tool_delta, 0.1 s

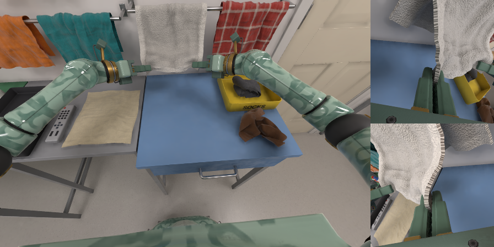R 42 317 495, -80 33 50, 60 51 62, 3. L -146 322 482, 70 33 63, 70 -50 -51, 3. Base. Head -5 55. Camera 1282, 0 82 57, 100 0 0

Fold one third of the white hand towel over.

R502477482502500518497 L502523481498500482497 B500500500
